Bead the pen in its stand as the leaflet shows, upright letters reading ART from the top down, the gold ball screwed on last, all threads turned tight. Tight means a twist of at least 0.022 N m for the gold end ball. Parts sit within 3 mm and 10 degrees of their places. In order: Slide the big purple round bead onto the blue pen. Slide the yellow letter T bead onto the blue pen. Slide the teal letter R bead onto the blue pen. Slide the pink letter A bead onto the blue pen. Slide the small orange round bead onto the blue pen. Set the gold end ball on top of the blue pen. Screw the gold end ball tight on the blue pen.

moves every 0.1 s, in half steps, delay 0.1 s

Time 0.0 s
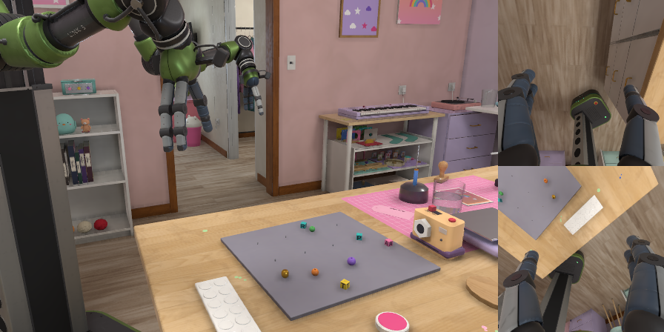C516 R475533413512599497476500403126t500425646i512574647m488574647e387495434 L504553626512599504531500405126t500575645i512426647m488426647e426506584

R497498499 L497498499
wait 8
R494498496t500501500i500499500m500499500 L498496496t500499500i500501500m500501500
R487494480498506496500t500509500i500491500m500491500 L498492479502504495500t500491500i500509500m500509500
R477488456496512493500t500512500i500488500m500488500 L501484454503508489500t500488500i500512500m500512500
R460480422495522489500t500511500i500489500m500489500 L503474422506516481500t500489500i500511500m500511500
R441472393492528484500t500510499i500490499m500490499 L503464393508520476500t500489500i500511500m500511500
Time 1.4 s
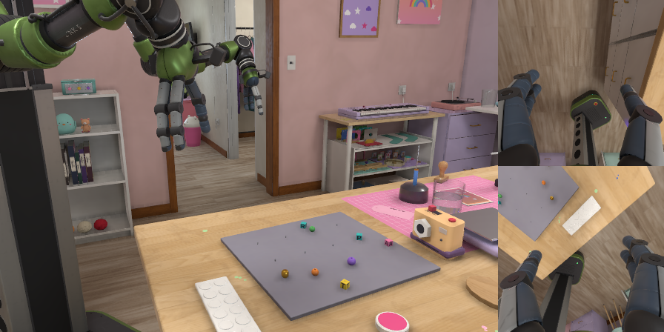C516 R474532410513599496473499404116t500433646i512566647m488566647e386496434 L504552623515599505530500404117t500568646i512434647m488434647e425507582

R422466374489534483500t500511500i500489500m500489500 L498454370509526470500t500489500i500511500m500511500
R409458367485538480500t500511500i500489500m500489500 L491444356510528468500t500489500i500511500m500511500
R399454370485540480500t500512500i500488500m500488500 L482438352508530467500t500489500i500511500m500511500
R389452377485542480500t500511497i500489496m500489496 L474432354506530468500t500489500i500511500m500511500
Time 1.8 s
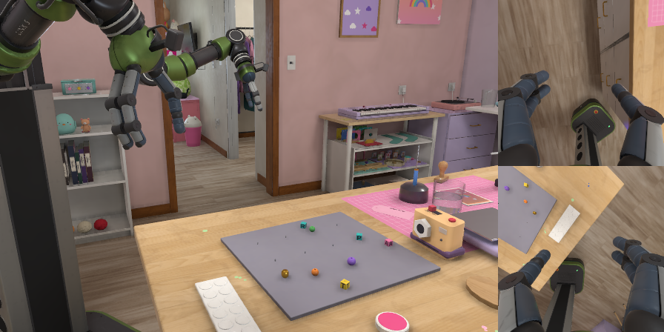C516 R463527391521597487456498410090t500446646i512553647m488553647e376500429 L505545603531595507517502401090t500554646i512447647m488447647e416514570

R381450386484542481500t500511493i500489492m500489492 L465428358504530469500t500489500i500511500m500511500
R374446394484542481500t500512486i500487485m500487485 L460426361502530470500t500489500i500511500m500511500
R367444404482542482500t500512486i500488487m500488487 L453424365501532470500t500489500i500512500m500512500
R361442414482542482500t500511491i500489492m500489492 L449422366501532470500t500499500i500501500m500501500
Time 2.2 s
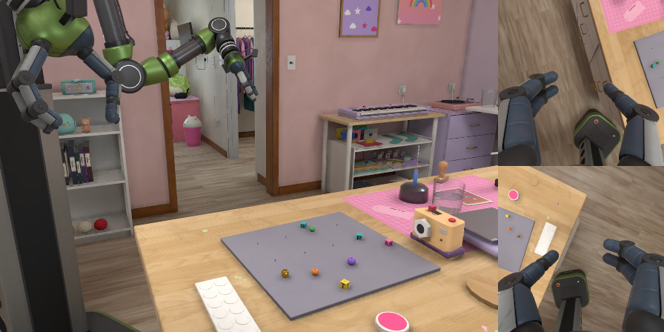C516 R444519370527592473435497424059t500460639i512537639m488537639e364506427 L501534579549587504500505400065t500541646i512460647m488460647e402517559

R356442426481542485500t500511496i500490497m500490497 L446420368499534471500t500495499i500504499m500504499
R350438436481542485500t500502499i500500499m500500499 L442420370499534471500i500504500m500504500
R347436448479542486500t500504498i500497499m500497499 L440426371496536475500i500503499m500503499
R347434462479542486500t500504500i500496500m500496500 L439436367493540477500t500492499i500506499m500506499
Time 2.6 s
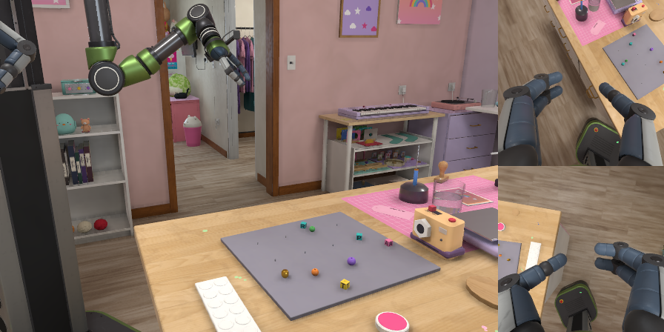C516 R421509356528586457418497442036t500473630i512526631m488526631e352510429 L493520556562578494482507402052t500535645i512466646m488466646e390518553

R357438475479538486500t500503499i500497500m500497500 L443452363489544483500t500499500i500501500m500501500
R369442486481536489500t500505498i500496499m500496499 L446466357486548487500t500495500i500504500m500504500
R398454494485528492500t500502500i500498500m500498500 L454468355485552488500t500501501i500501501m500501501
R428466499488520495500t500502499i500498499m500498499 L462462356484554486500t500496500i500502500m500503500
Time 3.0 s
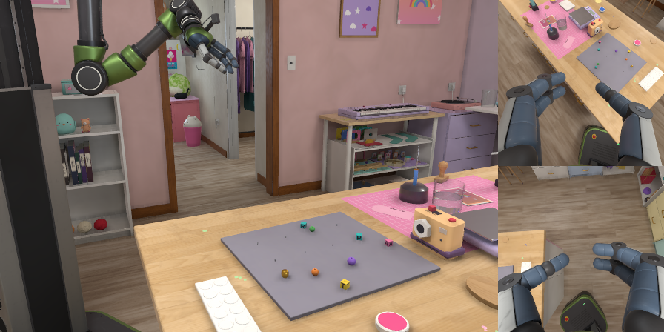C516 R396498350523578441407499462030t500476629i512523630m488523630e343513434 L483511532567570475460506409044t500531645i512469646m488469646e381517552

R460480500t500500501i500499500m500499500 L472448357484556481500t500502500i500499500m500499500
R480492501497506499500t500502500i500498500m500498500 L479438358483554480500m500499500
Rt500499501i500501501m500501501 L488444355482554482500i500499500
Rt500500501i500500501m500500501 L495454354483554489500
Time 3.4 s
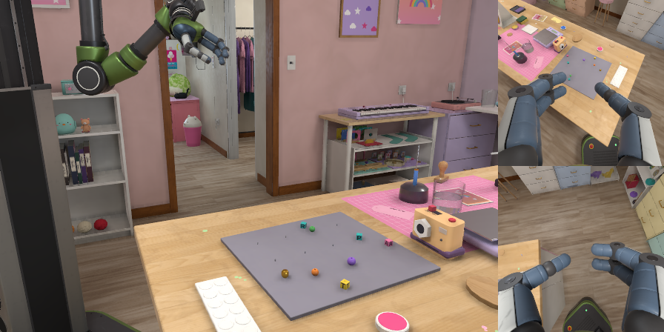C516 R386494349520574436404500471026t500478629i512521630m488521630e340514437 L477502507562560450434504425043t500530645i512470646m488470646e384518554

R499498503t500499501 L500470360484550495500
L502482373486544498500
L501492401489534501500
L500494430492524502500
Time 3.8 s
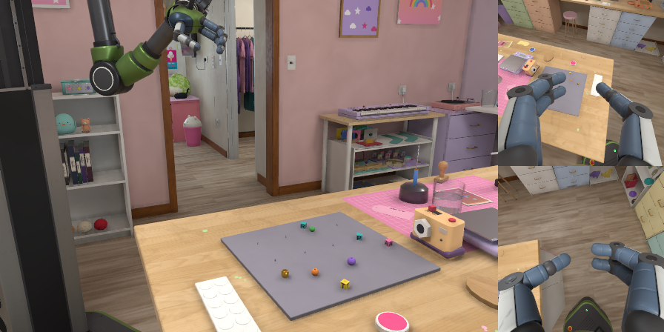C516 R386494349519574436404500471027t500477630i512521631m488521631e340514437 L476496482547552429416502446044t500531645i512470646m488470646e398518552

L500496462
hold
hold
hold
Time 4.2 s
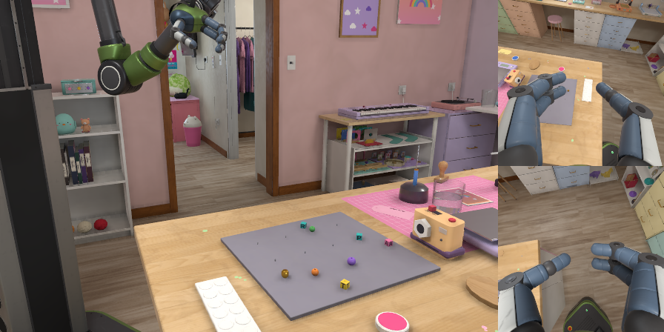C516 R386494349519574436404500471027t500477630i512521631m488521631e340514437 L476496473539550423411500455044t500531645i512470646m488470646e404517549

hold
hold
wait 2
R497496504
L497498504
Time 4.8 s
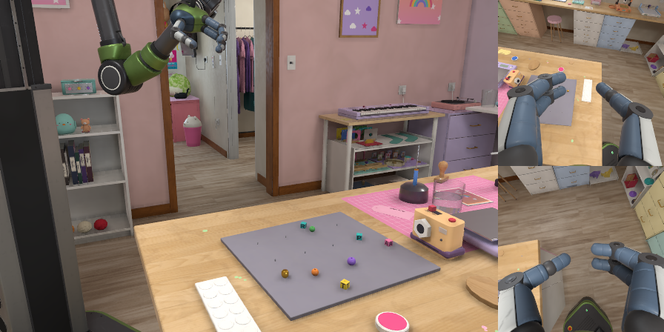C516 R386494349519574436404500471027t500477630i512521631m488521631e340514437 L476496473539550423411500455044t500531645i512470646m488470646e404517549

hold
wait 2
R499500503 L499500503
R499504503 L499504503
R499512503e500512500 L499512503e502512499
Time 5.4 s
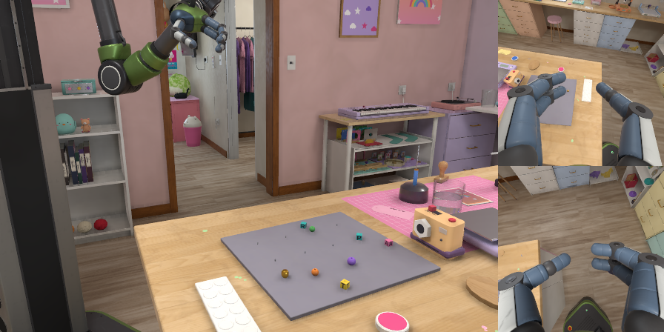C516 R386493349519574436404500471027t500477630i512521631m488521631e340514437 L476496473539550423411500455044t500531645i512470646m488470646e404517549

R499522503e501524497 L497524504e502526499
R498534501e503538496 L497534504e504538498
R498544501e501546497 L499544503e502546499
R498554501e499552503 L498554501e500550500
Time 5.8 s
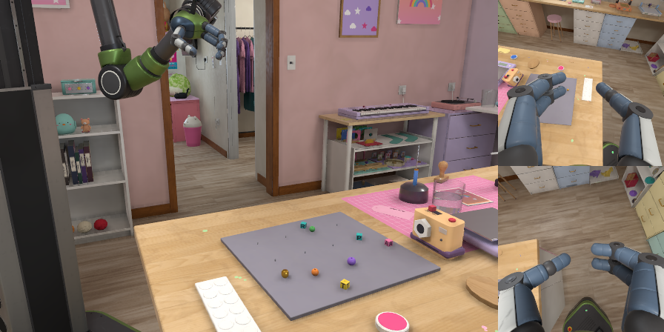C516 R386498350519574436404500471027t500477630i512521631m488521631e340518437 L476500473539550423411500455044t500531645i512470646m488470646e404521549

R499562503e497556508 L498562501e496554502
R497560504e498556505 L498562501e496554502
R497556504e499554503 L499556503e500554500
R497552504e500554500 L499552503e502554499
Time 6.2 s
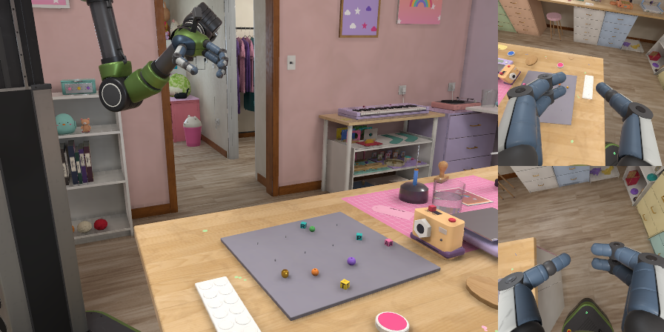C516 R386508349519574436404500471027t500477630i512521631m488521631e339527438 L476511473539550423411500455044t500531645i512470646m488470646e403529549

R499552503e502554499 L499552503e502554499
R499554503e500554500 L499554503e502554499
R498554501e500554500 L499554503e500554500
R498552501e500552500 L498552501e502554499
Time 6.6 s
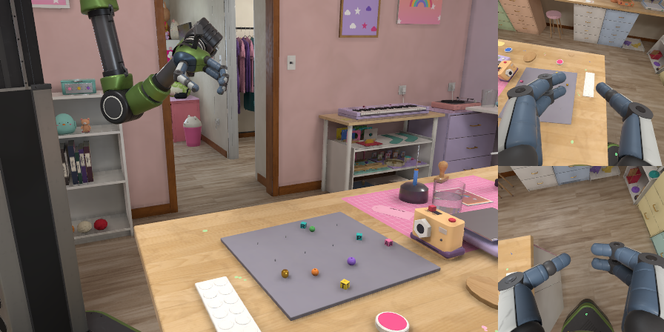C516 R386517350519574436404500471027t500477630i512521631m488521631e339536438 L476520473539550423411500455044t500531645i512470646m488470646e403539549

R498552501e500552500 L496552502e500552500
R499550503e500552500 L496552502e502552499
R499550503e501552497 L499550503e502552499
R499552503e500552500 L499552503e502552499
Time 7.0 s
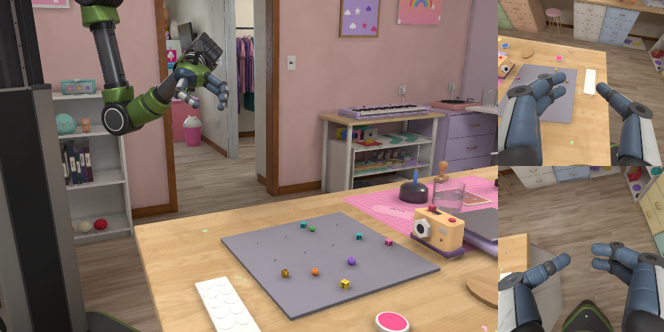C516 R386526349519574436404500471027t500477630i512521631m488521631e339545438 L476529473539550423411500455044t500531645i512470646m488470646e403547550

R499550503e501552497 L499550503e504552498
R499552503e500554500 L499552503e502554499
R498552501e501554497 L498552501e502554499
R498552501e501554497 L498552501e502554499
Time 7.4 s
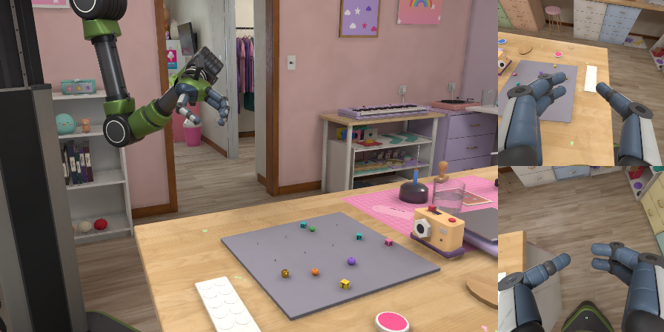C516 R386535350519574436404500471027t500477630i512521631m488521631e339554438 L476538473539550423411500455044t500531645i512470646m488470646e403556550

R498550501e501554497 L498550501e504554498
R499550503e501554497 L499552503e502554499
R499550503e502554499 L499552503e502554499
R499552503e500554500 L499554503e502554499
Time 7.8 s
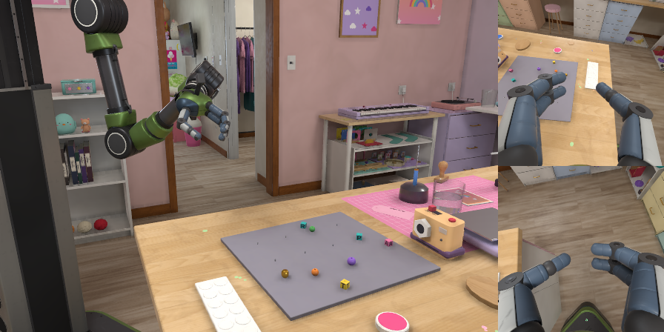C516 R386544349519574436404500471027t500477630i512521631m488521631e339563438 L476547473539550423411500455044t500531645i512470646m488470646e403566549

R498552501e500554500 L498552501e502554499
R498552501e500554500 L498552501e502554499
R498548501e502552495 L498546501e505552497
R499538503e503550489 L499538503e510552497
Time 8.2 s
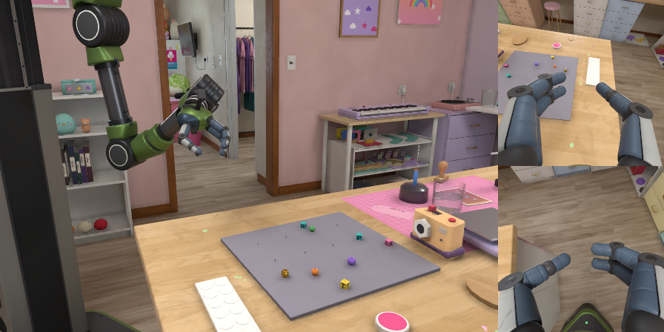C516 R386553349519574436404500471027t500477630i512521631m488521631e339572438 L476556473539550423411500455044t500531645i512470646m488470646e403575549

R499526503e503538492 L499528503e508538498
R499514503e502522495 L499516503e505522497
hold
hold
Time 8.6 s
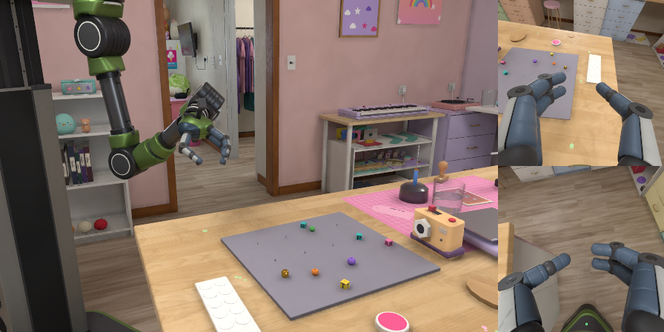C516 R386558350519574436404500471027t500477630i512521631m488521631e340579436 L476560473539550423411500455044t500531645i512470646m488470646e404582549

hold
B500501500
B499506500
B498516500
B496526500
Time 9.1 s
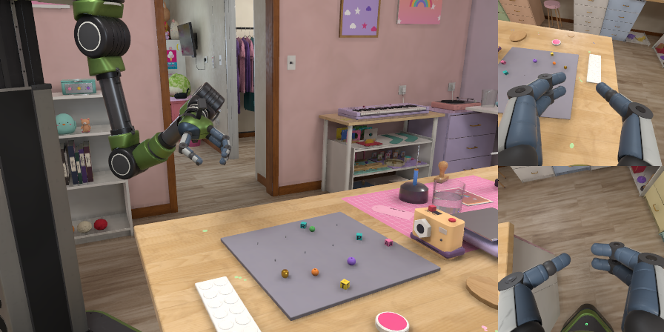C516 R386558350519574436404500471027t500477630i512521631m488521631e340579437 L476560473539550423411500455044t500531645i512470646m488470646e404582550

B495535500
B494544500
B493551500
B492557500
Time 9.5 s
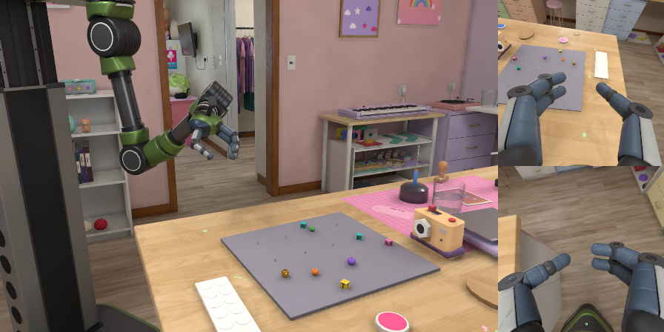C516 R393558364519574436404500471027t500477630i512521631m488521631e346579451 L483560487539550423411500455044t500531645i512470646m488470646e411582563

B491561500
B490565500
B490567500
B490568500
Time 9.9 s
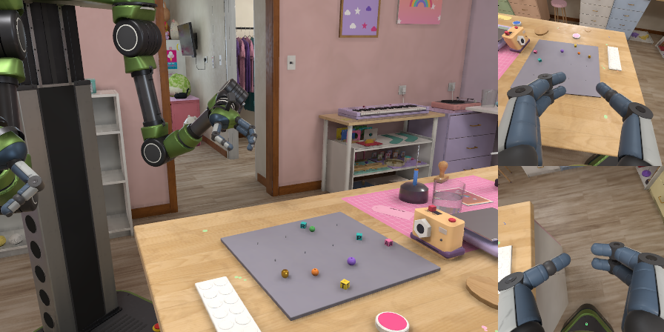C516 R404558388519574436404500471027t500477630i512521631m488521631e358579475 L494561511539550423411500455044t500531645i512470646m488470646e422582587

B491566500
B491564500
B492560500
B492554500
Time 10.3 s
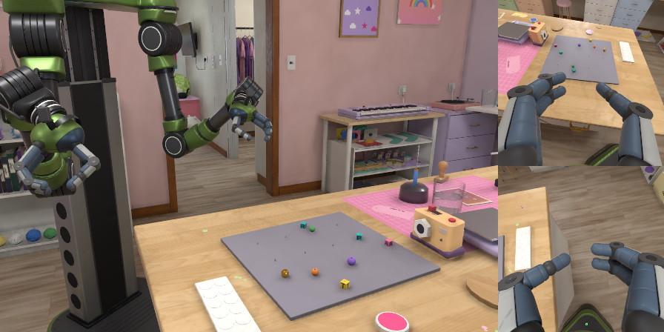C516 R417558415519574436404500471027t500477630i512521631m488521631e370579501 L507561538539550423411500455044t500531645i512470646m488470646e434582614

B493548500
B494540500
B496531500
B497522500
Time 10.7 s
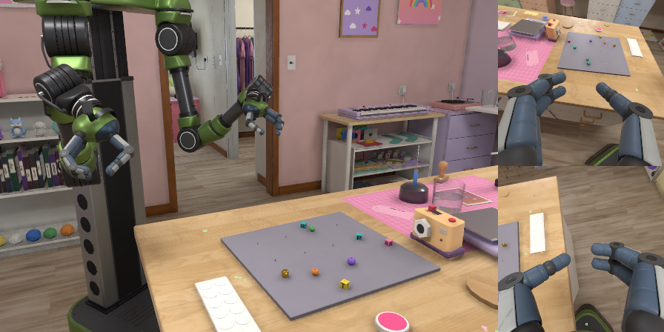C516 R426558434519574436404500471027t500477630i512521631m488521631e379579521 L516560558539550422411500455044t500531645i512470646m488470646e443582633

B498512500
B501505501
B508506505
B517513510
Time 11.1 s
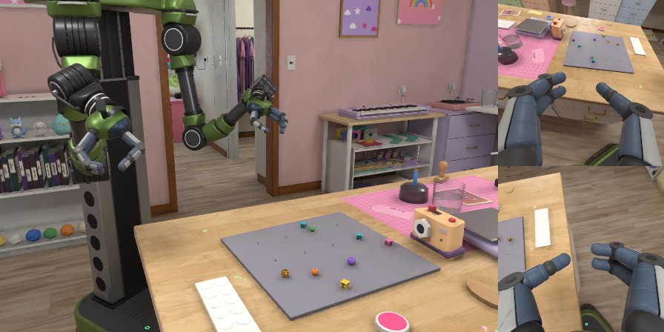C516 R429558440519574436404500471027t500477630i512521631m488521631e382579527 L519560564539550423411500455044t500531645i512470646m488470646e446582639

B526521516
B533528521
B540534525
B545538528
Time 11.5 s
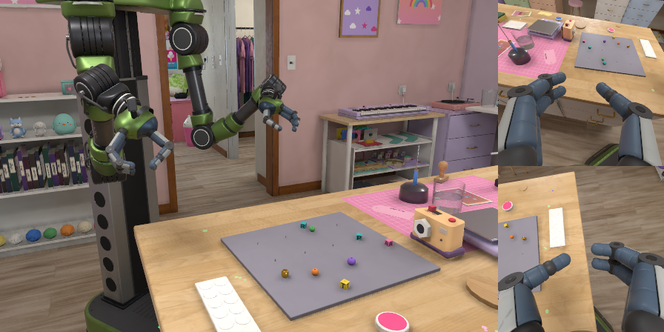C516 R449558443522574437406500467027t500477630i512521631m488521631e399579528 L533560570543550425413500451044t500531645i512470646m488470646e458582643

B548541531
B549542532
B549542531
B547540530
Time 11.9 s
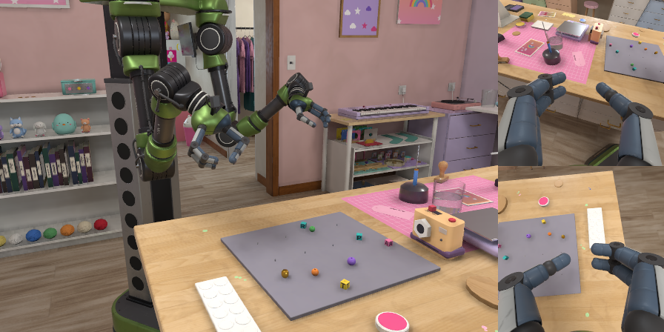C516 R491558453528574439409500458027t500477630i512521631m488521631e433579533 L563561587549550429418500443044t500531645i512470646m488470646e481582653

B544537528
B539532525
B532527520
B524520515
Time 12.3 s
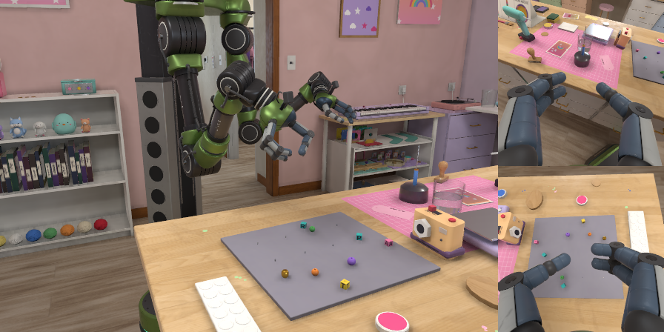C516 R529558466533574441413500451027t500477630i512521631m488521631e464579541 L590561606555550433423500436044t500531645i512470646m488470646e502582664

B515512509
B506505504
hold
R494500496
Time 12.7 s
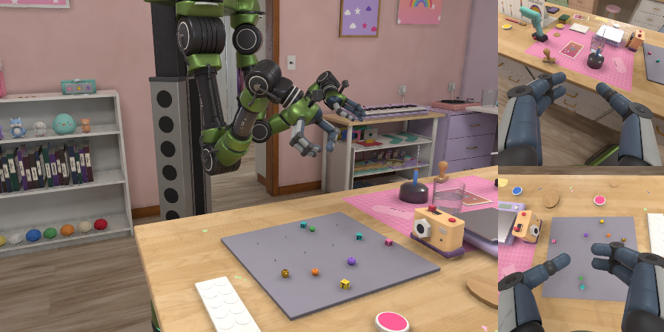C516 R543558472534574442414500448027t500477630i512521631m488521631e475579544 L599561614557550435425499434044t500531645i512470646m488470646e509582669

hold
hold
hold
hold
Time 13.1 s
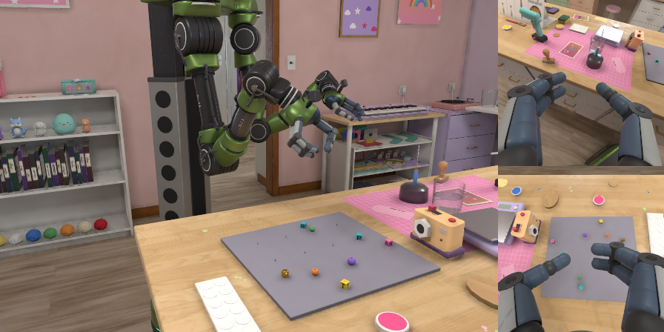C516 R542558471535574443414500448027t500477630i512521631m488521631e475579544 L598560613557550435425500434044t500531645i512470646m488470646e509582669

hold
hold
hold
hold
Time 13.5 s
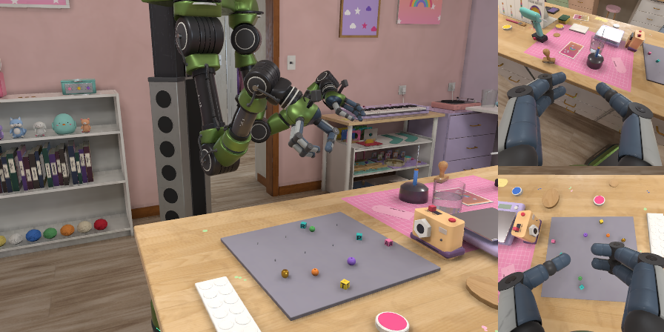C516 R542558471535574443414500448027t500477630i512521631m488521631e475579544 L598560614557550435425500434044t500531645i512470646m488470646e509582669

hold
R503516492499498503500
R510536479500498504500
R518564461500496509500
R525588449500494513500
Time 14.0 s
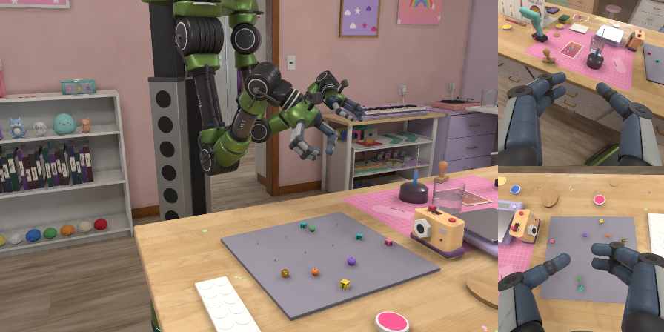C516 R543561470534575443415499448027t500477630i512521631m488521631e475579544 L598561614557550435425500434044t500531645i512470646m488470646e509582669

R532608436500492518500
R538622429501492520500
R539626424499490521500
R540626421499490521500
